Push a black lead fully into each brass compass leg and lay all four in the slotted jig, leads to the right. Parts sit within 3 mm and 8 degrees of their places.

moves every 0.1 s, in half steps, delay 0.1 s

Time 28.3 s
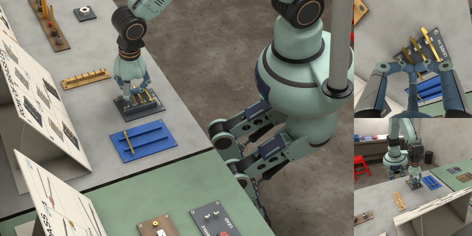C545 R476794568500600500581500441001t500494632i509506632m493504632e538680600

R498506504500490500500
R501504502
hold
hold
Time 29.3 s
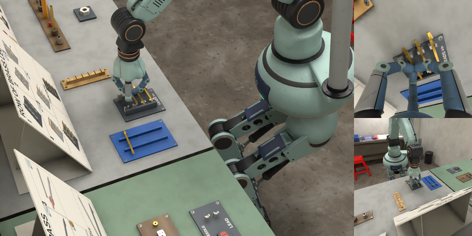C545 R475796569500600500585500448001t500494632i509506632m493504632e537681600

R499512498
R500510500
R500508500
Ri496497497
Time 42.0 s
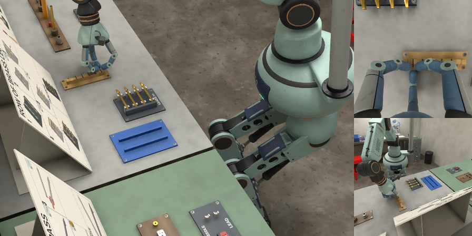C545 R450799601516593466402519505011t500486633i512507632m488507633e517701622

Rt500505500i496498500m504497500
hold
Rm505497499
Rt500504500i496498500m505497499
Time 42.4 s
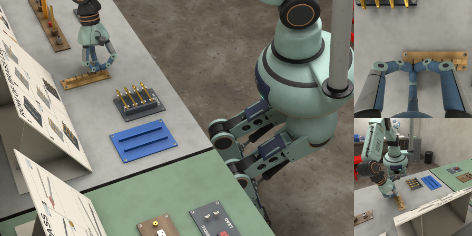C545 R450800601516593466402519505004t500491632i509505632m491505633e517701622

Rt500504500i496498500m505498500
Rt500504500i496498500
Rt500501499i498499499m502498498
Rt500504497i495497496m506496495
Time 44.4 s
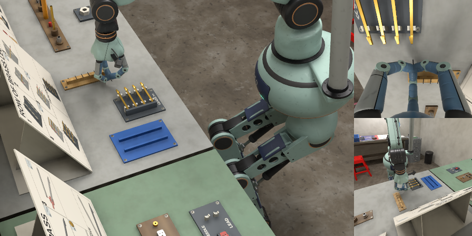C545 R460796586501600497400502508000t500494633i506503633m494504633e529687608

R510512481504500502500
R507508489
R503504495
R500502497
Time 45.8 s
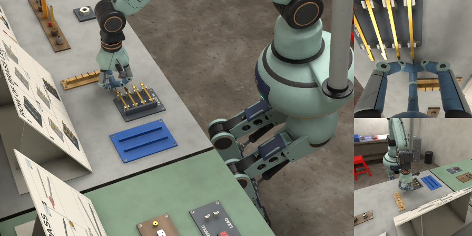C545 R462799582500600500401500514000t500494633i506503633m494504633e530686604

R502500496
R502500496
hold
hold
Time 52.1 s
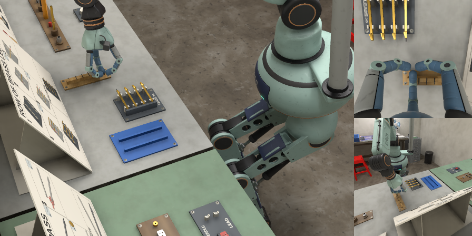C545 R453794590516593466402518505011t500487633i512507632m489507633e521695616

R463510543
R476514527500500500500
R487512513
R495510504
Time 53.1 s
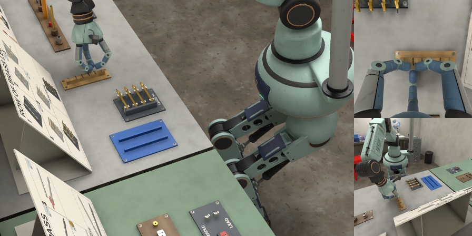C545 R446797599516593466402519505011t500487633i512507632m489507633e515704621

R499508498
R499510498
R502510499
R502508499
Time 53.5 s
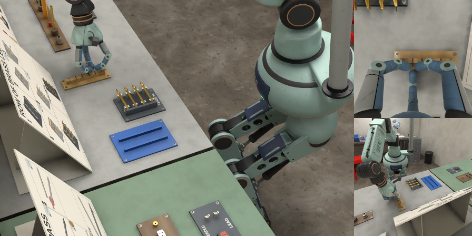C545 R446799599516593466402519505011t500487633i512507632m489507633e515705621

R500506500
hold
hold
Rt500505500i496498500m504497500
hold
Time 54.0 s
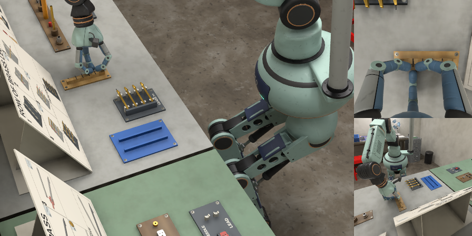C545 R446800599516593466402519505010t500487632i511507632m489507633e514705621

Rt500505500i496498500m505497500
Rt500505500i496497500m505498499
Ri496497500
Rt500502500i498499500m502499499
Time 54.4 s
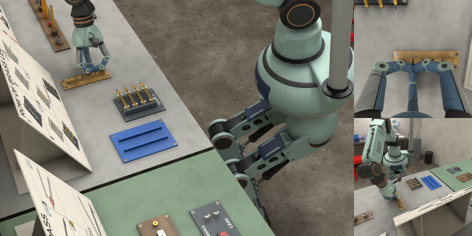C545 R446800599516593466402519505000t500493633i507505632m493504633e514705621

Rt500503498i497498498m505497497
Rt500504497i496498496m507496495
Ri496498497m506496496
Rt500503498i497499498
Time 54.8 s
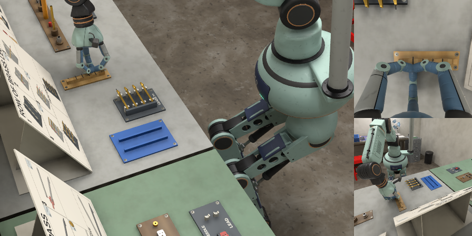C545 R446800599516593466402519505000t500494633i506503632m493504634e514705621

Ri497498498
Ri496498498
Ri496498497m506496496
Rt500504497i495498496m507496495
R500498500t500507495i491495493m511493492
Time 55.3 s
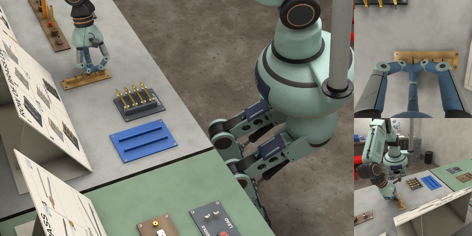C545 R446800599516593466402519505000t500494633i506503632m493504634e514705621

R500496500t500511492i487493489m515491487
R502488499t500512490i485492486m517490484
R503482497503500500500t500513489i483491484m519489482
R514480491507500502500t500514488i481490482m520488480
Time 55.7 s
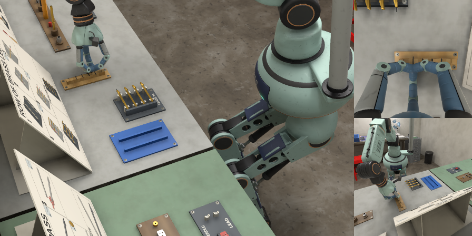C545 R446798599516593467402518505000t500495632i506503632m494504633e515704621

R527482486512500506500
R542486479519500510500
R554492471526500513500
R560498466529500513500t500511491i485492487m516490486
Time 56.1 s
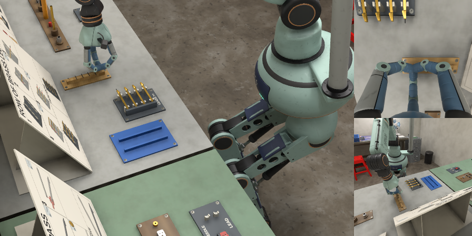C545 R453795595510597477401512507000t500495632i506503632m495504633e521695617

R560504466529500513500t500507495i490495492m511494491
R552508468524500511500t500502498i496499497m505497496
R538512471518500509500t500500499i498501499m503499498
R525514477511500504500m503499498
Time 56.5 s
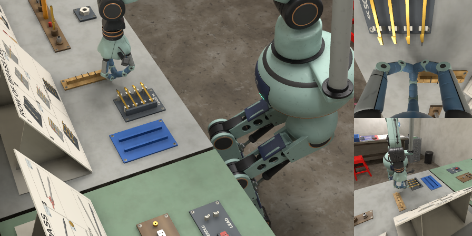C545 R465796589501600497400501508000t500494633i507504632m494504633e531684609

R515512483i498500498
R507508489
R503504495
Rm503498497
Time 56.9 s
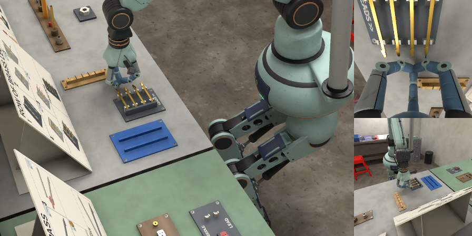C545 R467799586500600500400500508000t500493632i507504632m494505633e533683606

hold
R500500500
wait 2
R499496498t500500499i498500499m502499498
R496490501t500497500i501502500m499501499
R487486506496500498500t500493500i504504500m495503499
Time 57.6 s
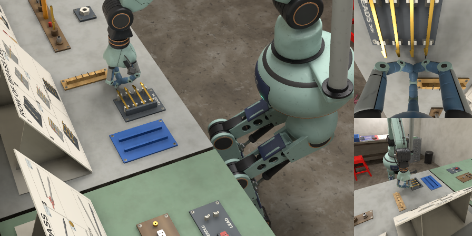C545 R467798585500600500400500508000t500493632i507504632m494505633e533683606

R474486513491500495500t500493501i505504501m494503500
R458488521484500493500i504502501
R442488527478500489500m498501501
R430492534474500487500t500500499
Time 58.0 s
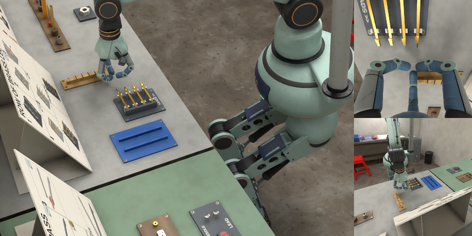C545 R460795588505599491400505508013t500486633i512508633m488508632e530685609

R425496535473500489500t500501500
R431502533474500490500t500501500i500499500m500499500
R443508525478500489500
R463514517484500493500i499499500
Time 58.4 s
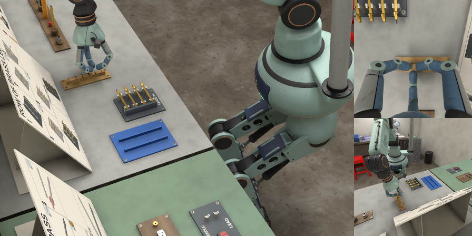C545 R446794595514595472401516506012t500486633i512507633m488507633e518699617

R478516510490500498500
R488512504
R496510501
hold
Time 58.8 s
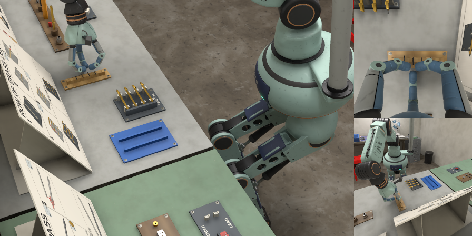C545 R441797597516593466402518504011t500486633i511507633m488507633e513708620

hold
hold
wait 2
R502504499
R502506499
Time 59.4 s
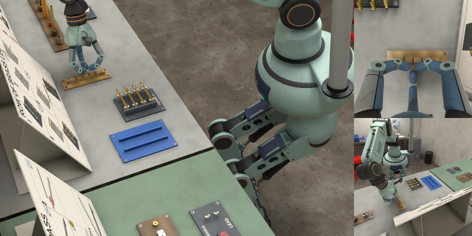C545 R441797597516593466402518505011t500486633i511507633m488507633e512709620

R502510499
R500512497
hold
R500504500
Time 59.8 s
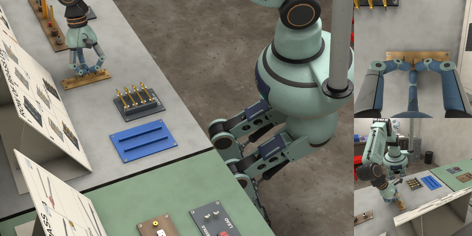C545 R441799596516593466402518505011t500486633i511507633m488507633e512709620

Rt500505500i496497500m504497500
hold
Rt500505500i496498500m505497500
Rt500504500i496498500m505497499
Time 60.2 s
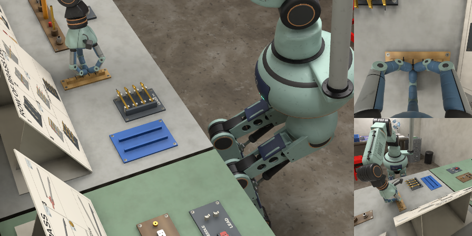C545 R441799596516593466402518505005t500490632i509505632m490505633e512709620

Rt500505500i496498500m505498499
Rt500502499i497499499m503498498
Rt500504497i494497496m506497495
Rt500504497m506496495
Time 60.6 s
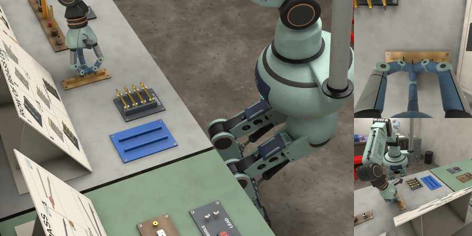C545 R441799597516593466402518505000t500493633i507504633m493504634e512709620

hold
Ri494496496
hold
hold
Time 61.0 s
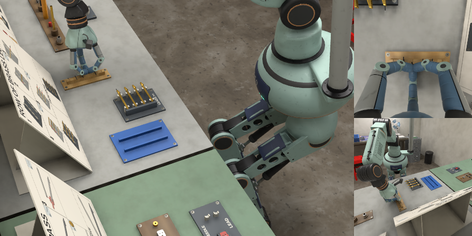C545 R441799596516593466402518505000t500493633i507504633m493504633e512709620

R500500500t500508495i489494492m511494492
R500498500t500513490i483490485m517490485
R502490499t500516487i479488480m520488480
R506482498503500500500t500512491i484491486m516490485
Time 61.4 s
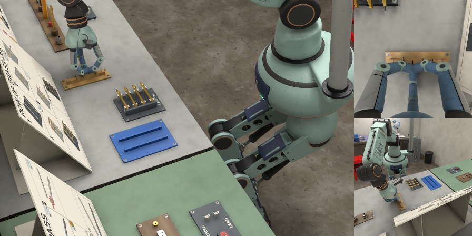C545 R441799596516593466402518505000t500494632i506503632m495504633e512709620

R518480493507500502500t500509493i487493489m513492488
R532482489512500506500t500507495i490495492m510494492
R550486482520500509500t500504497i494497495m506496495
R565492475526500513500t500503498i495497497m505497496
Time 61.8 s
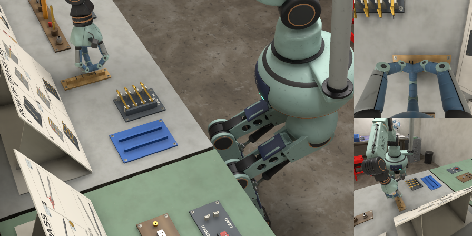C545 R447795595513595473401515506000t500494632i505503632m494504633e516702618

R574498473529500513500
R574502473529500513500
R561508474524500511500
R548512474518500509500
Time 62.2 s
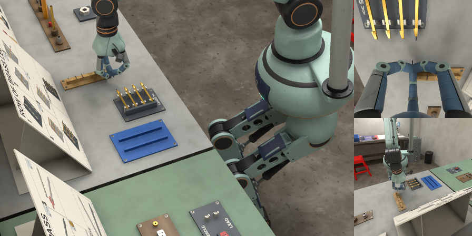C545 R462796590503600493400503508000t500494632i505503633m494504633e529686610

R531514478511500504500
R516512485
R508508491
R503504495
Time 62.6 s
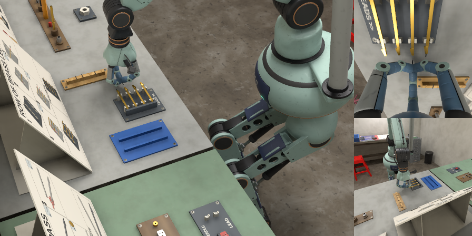C545 R468798586500600500400500509000t500494632i505503633m494504633e533683606

R500502497
hold
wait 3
R500500497
R502500496500502500500
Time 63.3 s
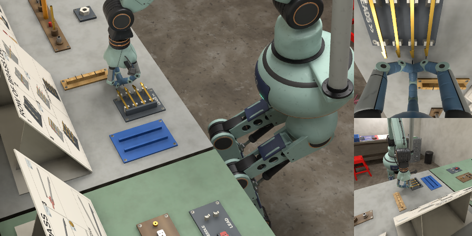C545 R468799585500600500400500509000t500494632i505503633m494504633e533683606

R502500496500504500500
R502500496500506500500
R502500496
R502500496
